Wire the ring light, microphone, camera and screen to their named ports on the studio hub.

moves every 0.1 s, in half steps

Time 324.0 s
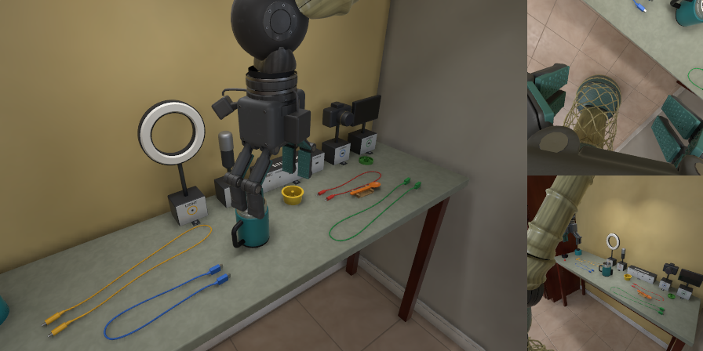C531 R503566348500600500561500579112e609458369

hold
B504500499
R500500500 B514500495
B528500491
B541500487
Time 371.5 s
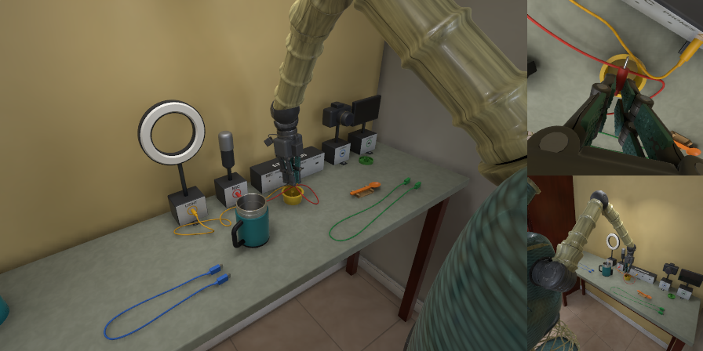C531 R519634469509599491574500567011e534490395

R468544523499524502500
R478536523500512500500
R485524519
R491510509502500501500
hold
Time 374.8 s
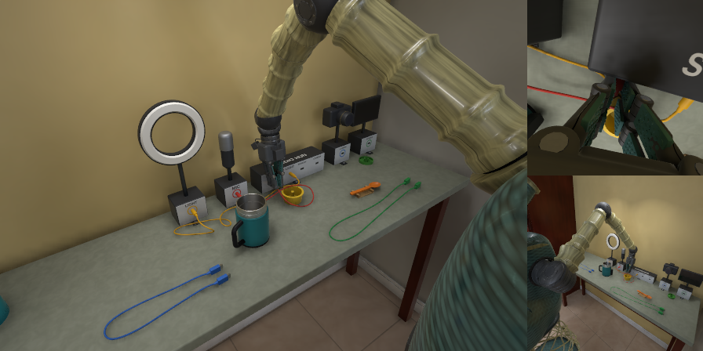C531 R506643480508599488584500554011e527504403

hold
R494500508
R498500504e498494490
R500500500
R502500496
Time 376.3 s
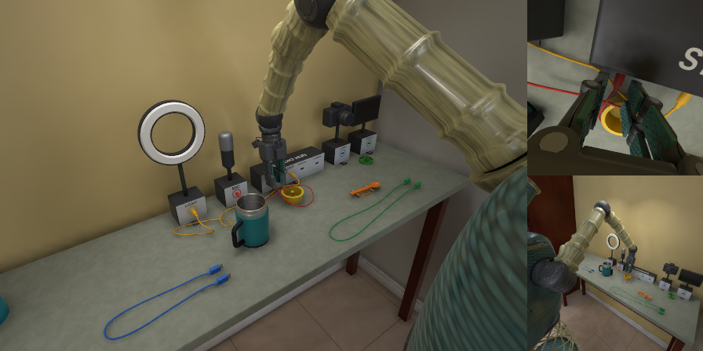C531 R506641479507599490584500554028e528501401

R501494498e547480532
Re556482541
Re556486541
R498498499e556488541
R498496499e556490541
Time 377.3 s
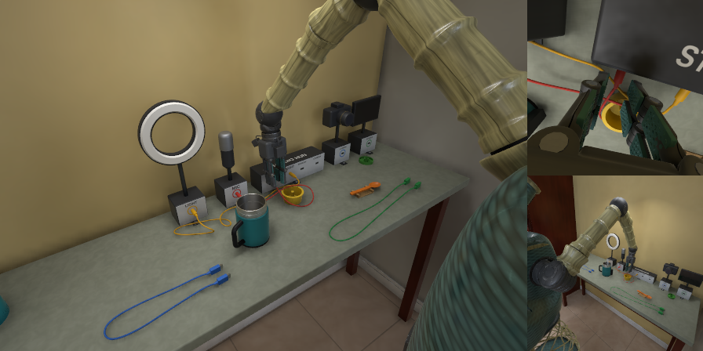C531 R506641479507599489584500554028e556496421

Re557510539
R500498500e559512540
Re559516540
Re557520539
Re557524539
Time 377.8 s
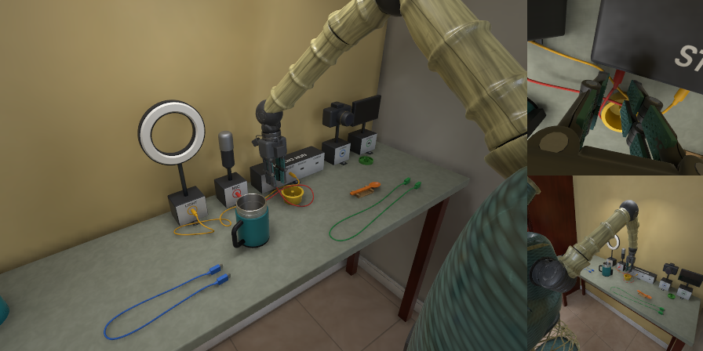C531 R506641479507599490584500555028e572500432

Re557526539
Re557530539
Re557534539
Re558538537
Re556542536
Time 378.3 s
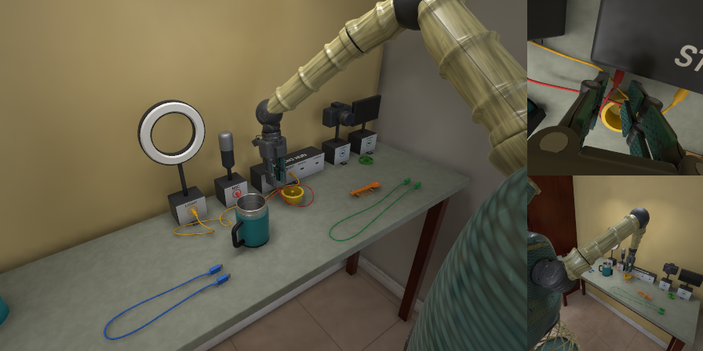C531 R506641479507599490584500555028e587509442

Re554546536
R502484496500502500540e548530524
R500456491502504501540e536496503
R494430475502512501540e524464482
R484414458502522501529e514446469
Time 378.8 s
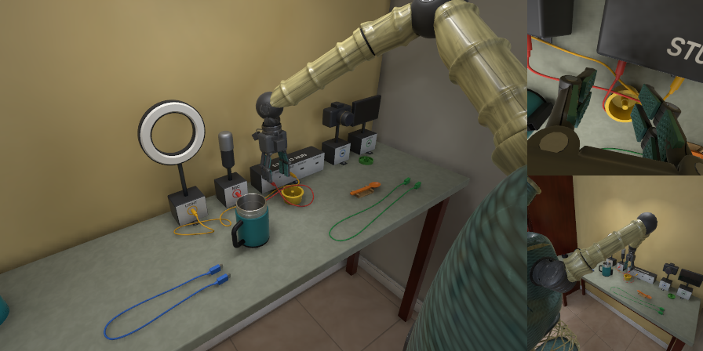C531 R506635478506599490585500552059e598511445

R479414444502530501500
R473422435502534501500
R468434426502536501500
R464446415502538501500e481440454
R463456408502538501500e478446452
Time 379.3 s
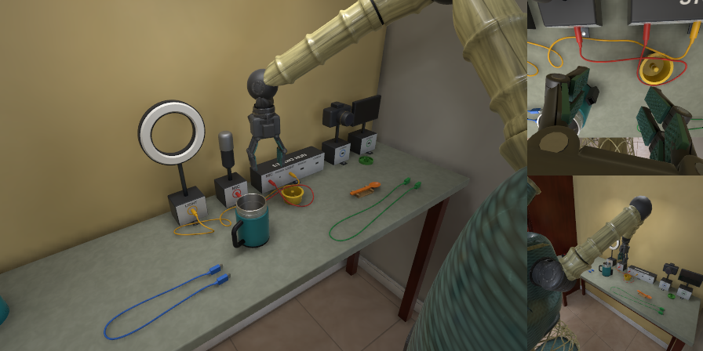C531 R498613459502600491598500521075e596494433

R463466408502536501500e469448448
R462478406502534501500e459450446
R459486402500534500500e451452443
R457492401500532500500e446458440
R459498402503532499500e443462437
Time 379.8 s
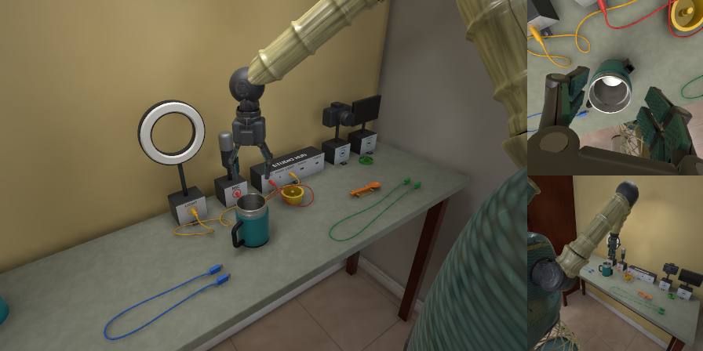C531 R487607433499600493599500488075e584480417

R461506403503534499500e438464434
R459514402502534501500e432470432
R458524404502534501500e427476429
R461536407503536499500e421484427
R463544413503536499500e416492424
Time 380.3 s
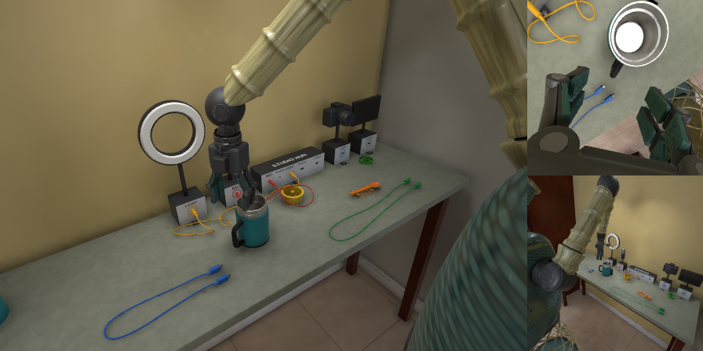C531 R476612408499600497590500457075e564472398

R467556417500536500500
R469566424500538500500
R472574432503538499500
R476576443503534499500
R479570453500528500500e427532458
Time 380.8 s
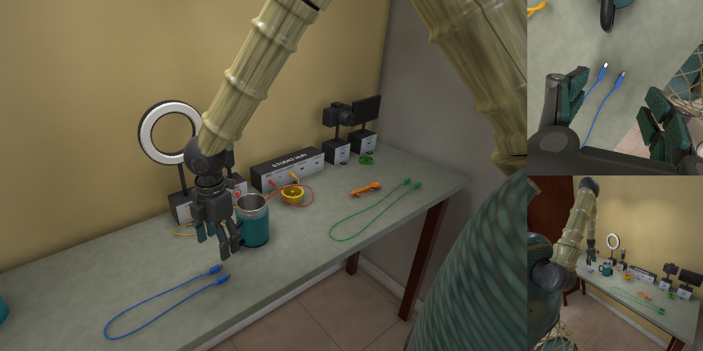C531 R469628389499600500572500431075e539476377

R486558467500522500500e445530475
R494542480500514500500
R497524488500508500500
hold
R500500500
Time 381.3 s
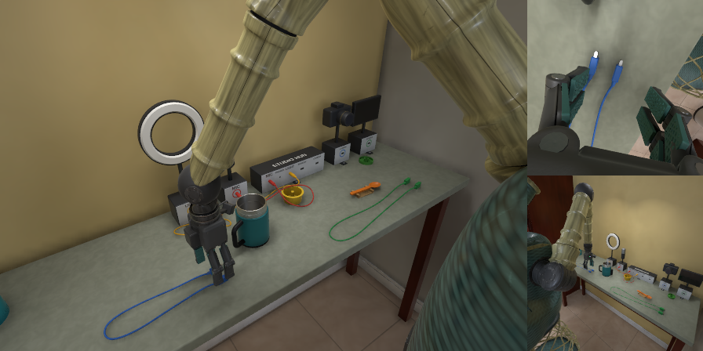C531 R466640383500600500561500420075e530481372

hold
hold
R502502501496500505460
R504504502492500512460
R509506509485502519460
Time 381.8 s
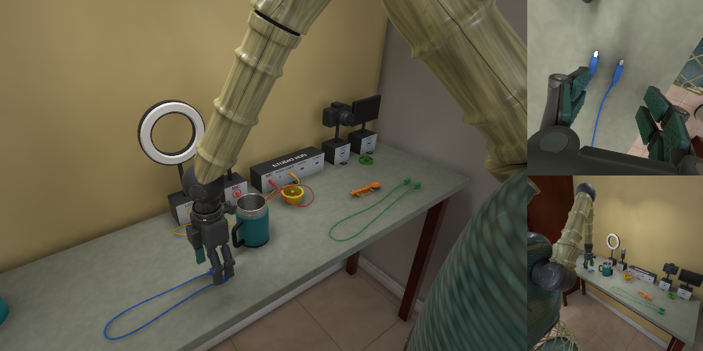C531 R466641383496600497561500420064e532481377

R513508510479502528465
R513512510474502532500
R513512510474502534500e584542644
R511512509477502531500e576548627
R508512506482500525500
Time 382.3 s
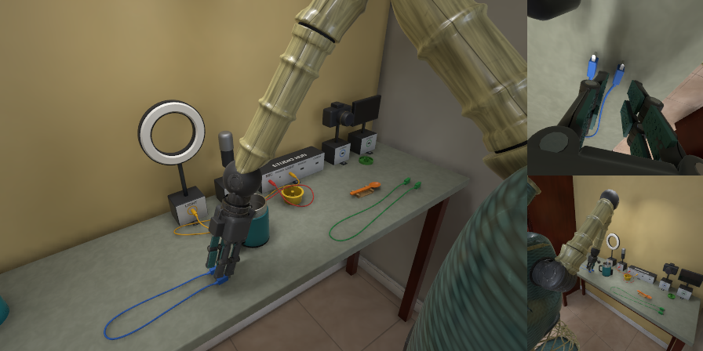C531 R470644386469592477559500419029e551489410

R500518500489500515500
R494524495495500506500
R489524491
R489520491499500502500
R494512495
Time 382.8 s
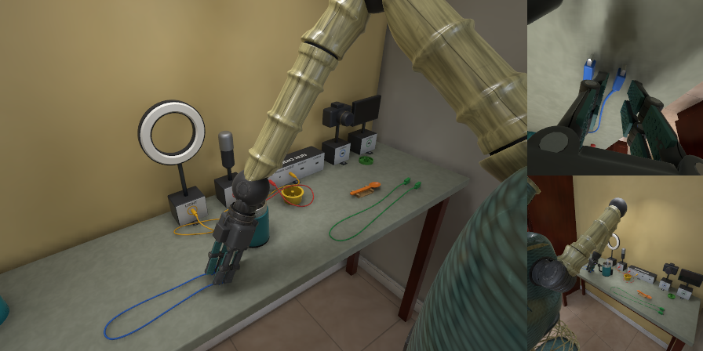C531 R468649385462588472559500419029e553498420

R500506500500500500471
R500500500
hold
hold
hold
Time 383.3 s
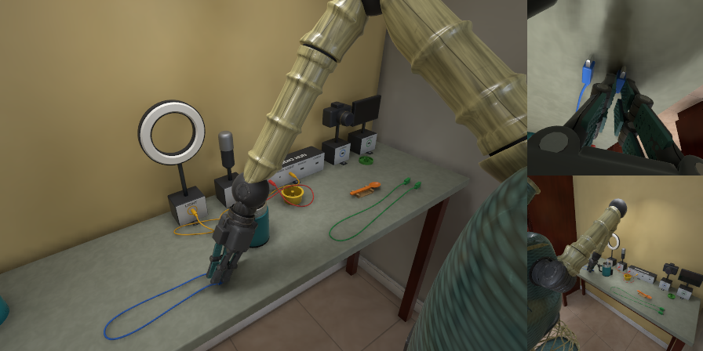C531 R468650384462588472559500419010e553498420

hold
hold
R498498495503500493500
R496494494507500485500
R491490487512502473500e437454401
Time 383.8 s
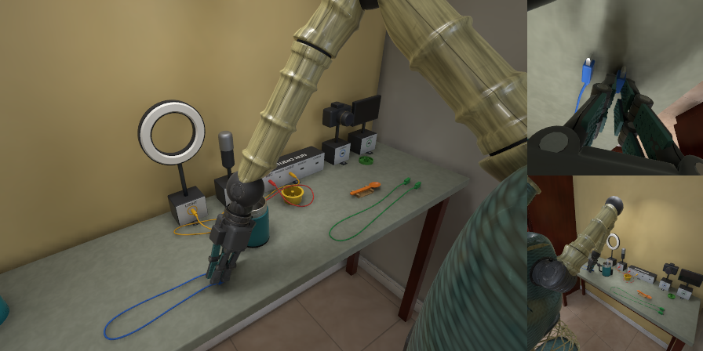C531 R467649384469592475559498419010e549495415

R489488482517502464500e420454376
R486488478521504454500e410464360
R482486476522504446500e410484369
R480488476525506441500e410510384
R477488474527506440500e405528384
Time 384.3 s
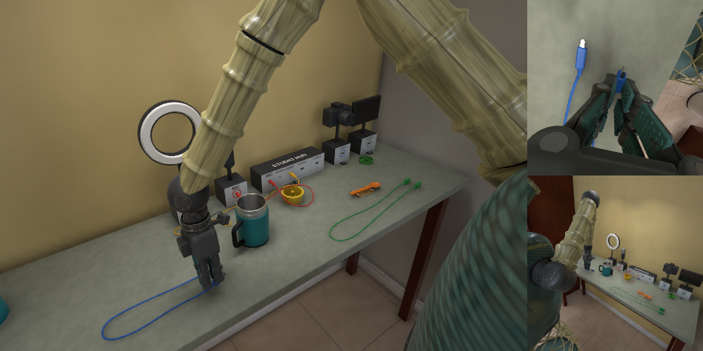C531 R463646378513599494552488415010e527489383

R476492471527504440500e403550394
R472494470523500440500e411574440
R470498473517498438500e417602493
R469502481514494436500e423626524
R472506485510492439500e428638527
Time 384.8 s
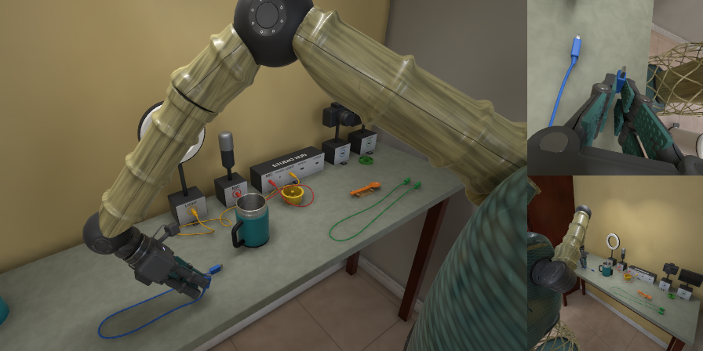C531 R455644372564576511544476414010e504511372

R473508481507490442500e433642516
R476508480498488446500e446632508
R482510485488490453500e457616502
R487510490483494466500e471588500
R494508495484496477500e485558504
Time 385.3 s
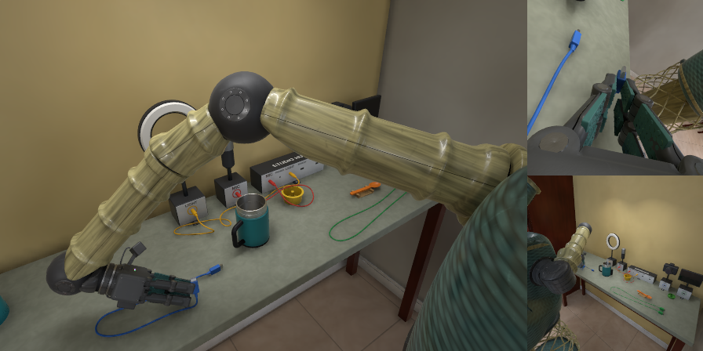C531 R450646368587547514537455419010e491542374

R497506497488498488530
hold
hold
hold
hold
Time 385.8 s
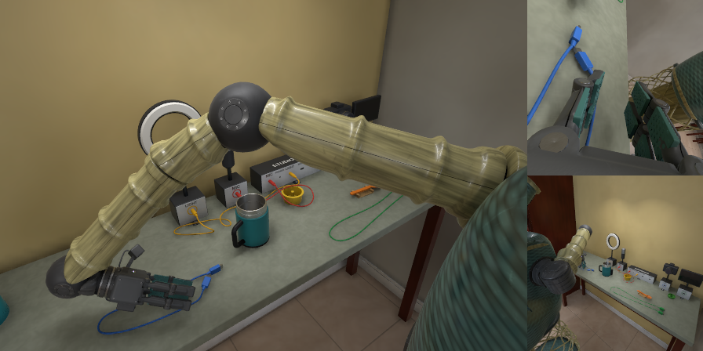C531 R450647368589543512536449422040e490546375

hold
R496494498
R490482498
R487476499501498503535
R489474499501496507500
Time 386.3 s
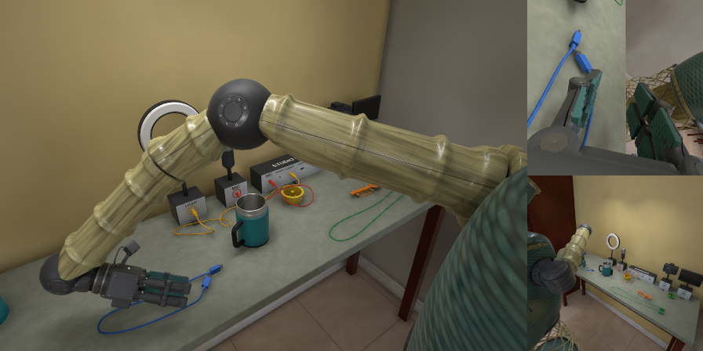C531 R448644368589544513537450422056e490544373

R496480500500492515500
R505488504500486524500
R514496508500480533500e532422512
R518496508497476540500e546406521
R520494509493472545500e556400527
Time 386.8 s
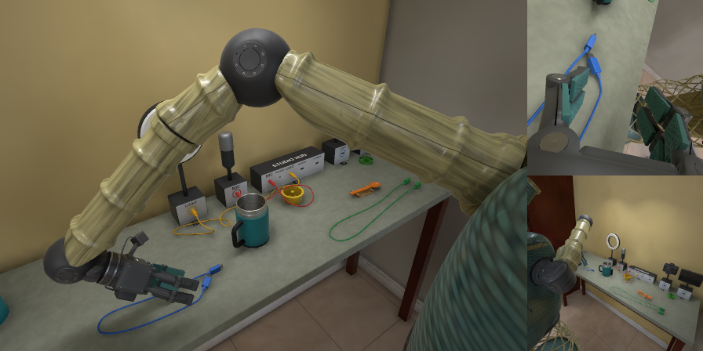C531 R450641369569567526562463431075e497526375

R518494508488470545500e563404535
R516496507484470545500e568414544
R516496507480468544500e575424556
R518494508475464541500e580438570
R519494506472462538500e586450581
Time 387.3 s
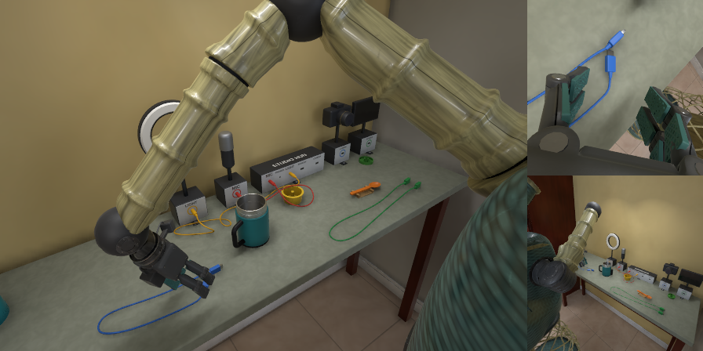C531 R454640371532591528589482457075e516504388

R517494506471464535500e586468587
R515494505471466531500
R511496505475472522500
R507498503483482514500
R504500502490490507500
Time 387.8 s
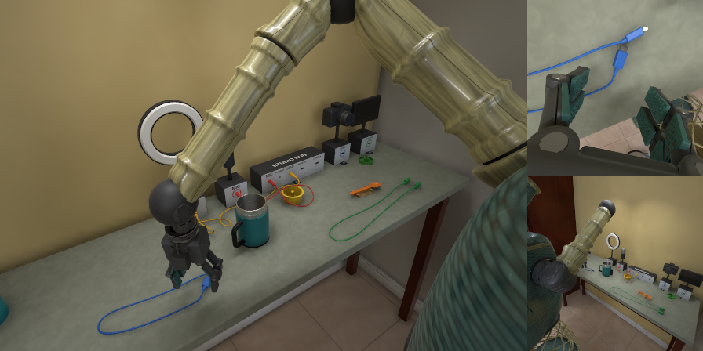C531 R458639372501599510599500487075e535500407

R503500499495496502500
hold
R500500500
hold
R497502501
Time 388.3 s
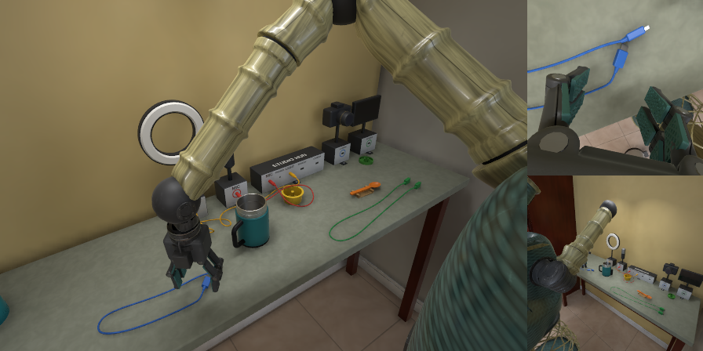C531 R458639372501600509599500488075e536501409

R498506505500504500500
R497510507500508500500
R496512509500508500500
R497508507501506498500
R498504504e498506504
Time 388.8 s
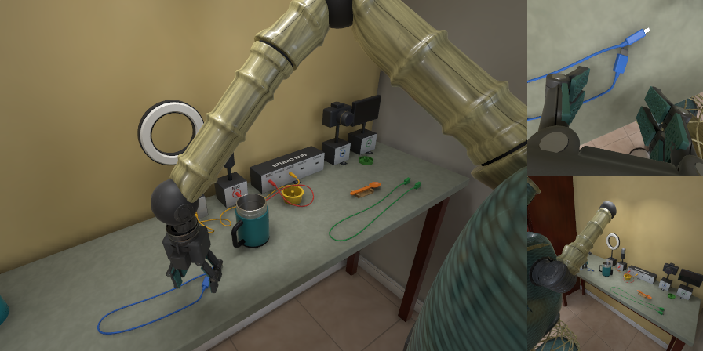C531 R457642374502600509598499482075e535502409

Re500504504
hold
hold
R501516498499498502461
R502534501
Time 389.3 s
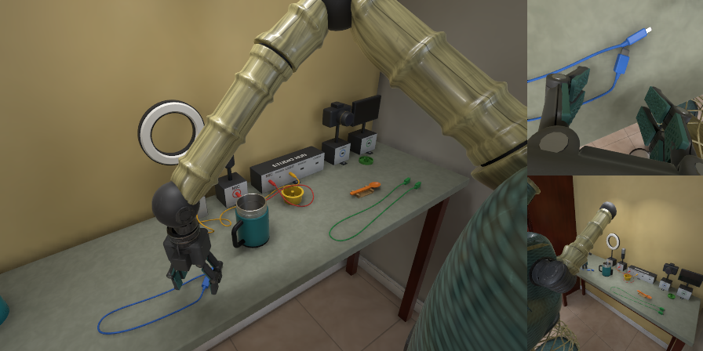C531 R458644374501600508599500483070e534503410

R501540503e482520501
R501536503e482520501
R501530503502500501500e485516500
R502524501
R500516500
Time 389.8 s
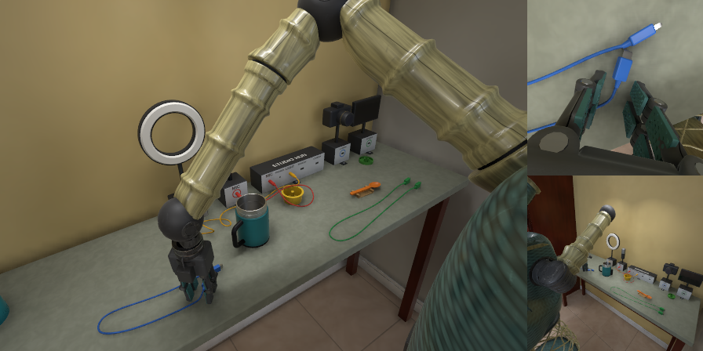C531 R458653375501600509599500483036e530508410

R500510500
hold
R500500500
R500500500500500500464
hold
hold
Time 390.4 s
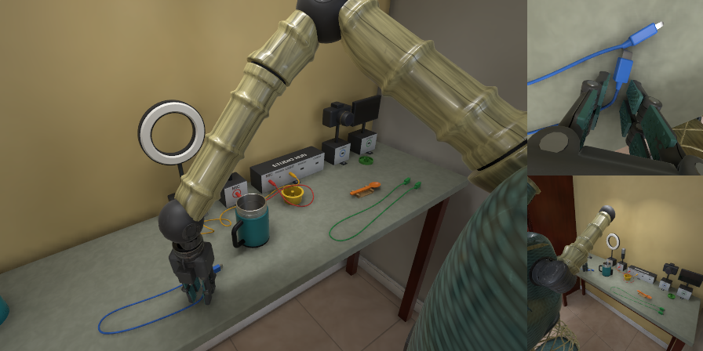C531 R458653375501600509599500483016e529508410

hold
hold
hold
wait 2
R500488500
R500474500
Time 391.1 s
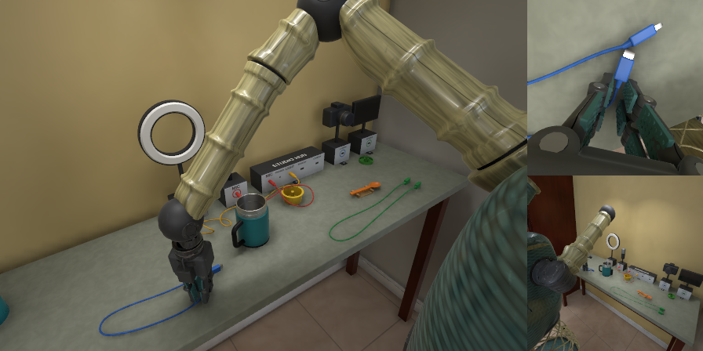C531 R458652375501600509599500483016e530508409

R501458498e522480505
R501448498e528476506
R500454500e525478503
R500468500e517486501
R500484500
